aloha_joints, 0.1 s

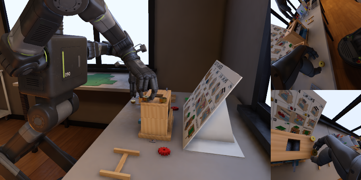R joints 131 18 -118 118 81 -82 125, 445 -73 169, 0 0 -100, 87 -49 0, 28, tips 15 25 124, 23 68 126, 6 68 126, -10 43 56, -22 42 51. L joints 98 96 -107 134 103 -49 -42, 293 278 59, 0 0 -100, -34 94 0, 37, tips 15 -21 124, 24 -73 125, 7 -73 125, -10 -40 66, -22 -39 59. Torso joints 226. Base. Camera 573 -701 377, -25 93 -28, 97 25 -2
[1.703, 1.668, -1.862, 2.331, 1.805, -0.855, -0.731, 0.38, 0.015, -0.021, 0.124, 0.024, -0.073, 0.125, 0.007, -0.073, 0.125, -0.010, -0.040, 0.066, -0.022, -0.039, 0.059, 2.282, 0.315, -2.056, 2.059, 1.413, -1.431, 2.187, 0.29, 0.015, 0.025, 0.124, 0.023, 0.068, 0.126, 0.006, 0.068, 0.126, -0.010, 0.043, 0.056, -0.022, 0.042, 0.051, 0.226, 0.000, 0.000, 0.000]

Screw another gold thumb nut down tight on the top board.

[1.705, 1.670, -1.860, 2.332, 1.807, -0.857, -0.730, 0.38, 0.015, -0.021, 0.124, 0.024, -0.073, 0.125, 0.007, -0.073, 0.125, -0.010, -0.040, 0.066, -0.021, -0.039, 0.059, 2.286, 0.498, -2.072, 2.170, 1.229, -1.169, 1.753, 0.30, 0.015, 0.025, 0.124, 0.023, 0.069, 0.126, 0.006, 0.069, 0.126, -0.010, 0.041, 0.062, -0.022, 0.040, 0.055, 0.225, 0.000, 0.000, 0.000]
